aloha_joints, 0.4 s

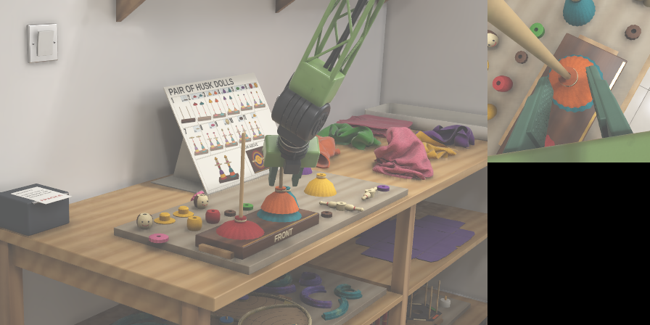R joints -8 60 96 -91 32 141, 1010 12 922, 44 -47 -77, -74 -67 -1, 40. Torso joints 816. Camera 95 1469 1389, 56 -80 -24, -81 -58 3
[-0.148, 1.040, 1.669, -1.586, 0.560, 2.453, 0.39, 0.816]

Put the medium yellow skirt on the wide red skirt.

[-0.118, 0.994, 1.774, -1.661, 0.454, 2.520, 0.39, 0.816]
